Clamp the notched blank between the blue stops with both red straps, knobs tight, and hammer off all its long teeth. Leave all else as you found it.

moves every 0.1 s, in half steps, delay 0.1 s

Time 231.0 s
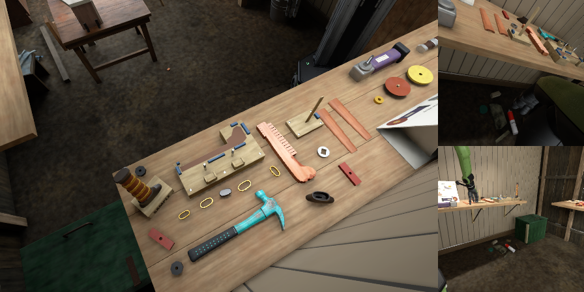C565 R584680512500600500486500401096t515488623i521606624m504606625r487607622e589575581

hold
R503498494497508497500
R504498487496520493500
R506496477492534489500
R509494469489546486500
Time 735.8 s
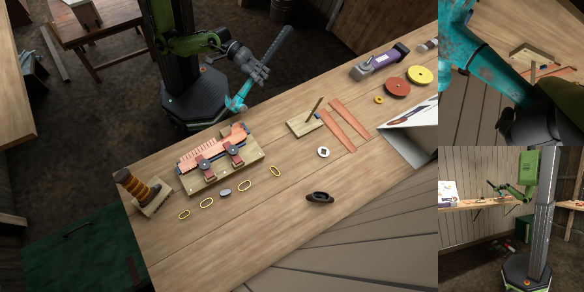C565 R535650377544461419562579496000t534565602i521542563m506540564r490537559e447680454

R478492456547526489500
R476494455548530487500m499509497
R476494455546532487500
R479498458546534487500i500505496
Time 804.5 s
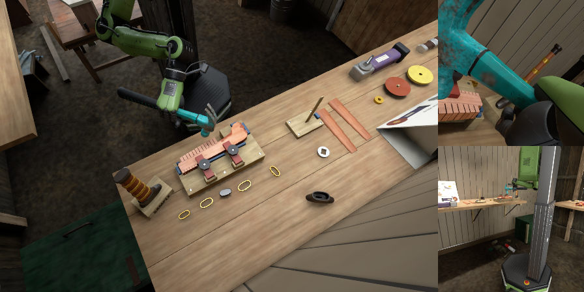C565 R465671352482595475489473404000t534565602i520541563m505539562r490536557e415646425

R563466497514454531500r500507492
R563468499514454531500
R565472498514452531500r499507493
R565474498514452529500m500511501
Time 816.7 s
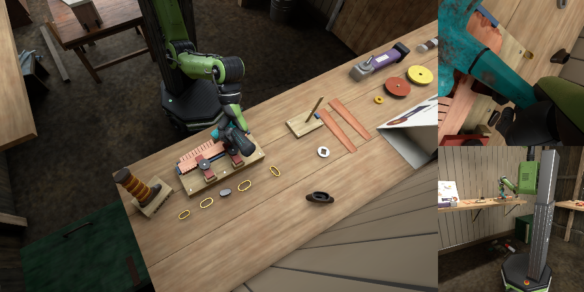C565 R504668332449556435582554483000t534565602i521542563m505540563r490537558e471657415

R603428582529492487500
R593418581527496487500
R578410577523500486500i499504497
R563410570521502485500
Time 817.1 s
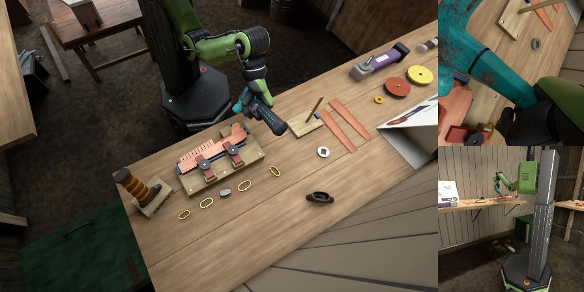C565 R523655348457570443587550495000t534565602i521542563m505540563r490537558e486647417

R548424558516502488500
R533446543511500491500
R520472523r499506492
hold
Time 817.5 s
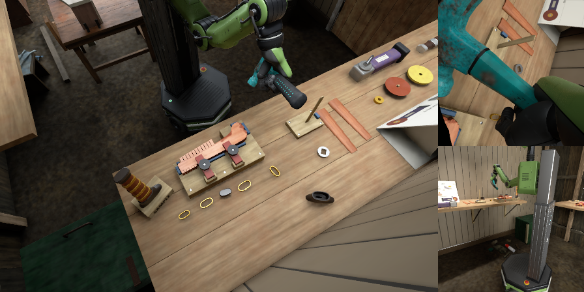C565 R531642359461576449590544497000t534565602i520542563m505540563r490537558e492640419

hold
R507494506502498499500
R505494506499494498500i500504496
R505494506
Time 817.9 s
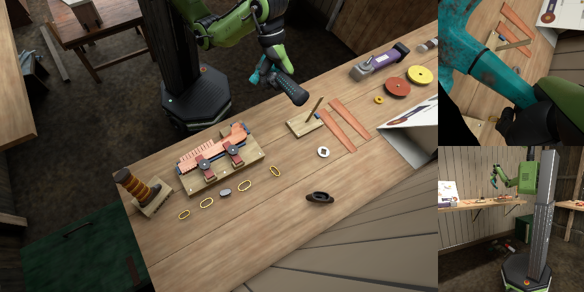C565 R531642359461576448590544498000t534565602i520542563m505540563r490537559e492641419

R494510492500498500500
R440592428492502514500
R371674358479500529500
R312670322459490540500
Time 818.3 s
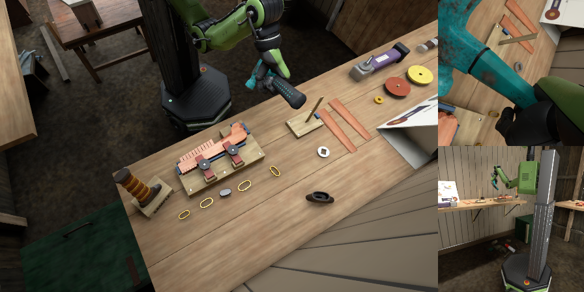C565 R523654349456569443586550495000t534565602i520542563m505540563r490537559e481652416

R287606323440476547500
R380530411461480528500m500510501
R503492505502498499500r500504487
Rm500510499r500506490
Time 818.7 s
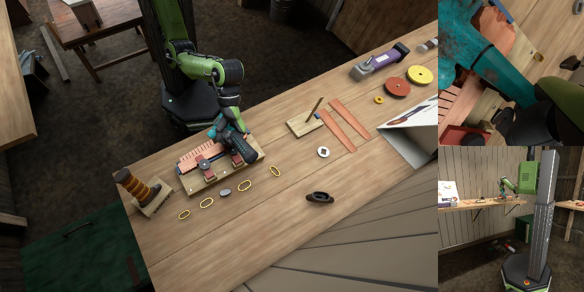C565 R500669329449549429577562486000t534565602i520542564m505540565r490537561e466659414

hold
R495502496
Rr499506489e491510504
Rm499509498
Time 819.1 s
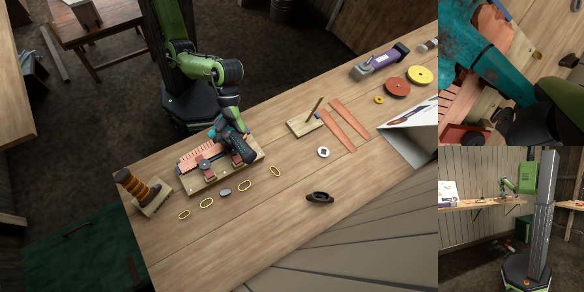C565 R499669328448549430578561485000t534565602i520542564m506540565r490537561e466660413

Ri500503495r499506488
R497498495
R533446528502508480500
R581372574508526450500
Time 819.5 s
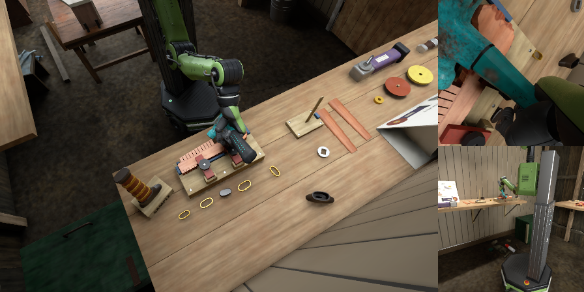C565 R499669329448550431578560485000t534565602i521542563m505540564r490537560e468659413

R610314617514538429500r500506491
R606298645521540427500
R570350612519528447500
R529430550512512474500
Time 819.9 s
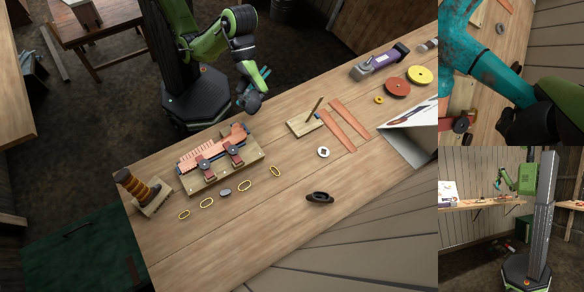C565 R517640349459573446591527468000t534565602i521542563m505539563r490537558e481649414

R478570462501492517500r499506492
R431698388492472556500
R371742350479460579500m500510500
R323700344462456581500
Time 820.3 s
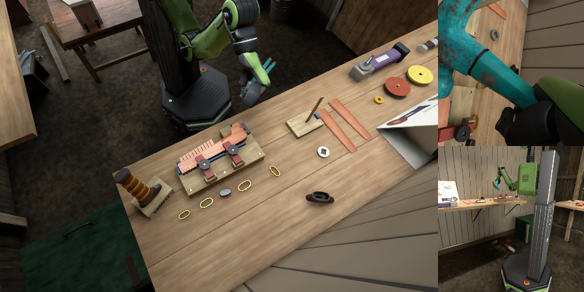C565 R513650345455570444589534471000t534565602i521541563m505539563r490537558e477654414

R360608395467468555500r500506493
R498496508504498501500r500505489
R634400591532524449500r500506492
R633382622543534452500
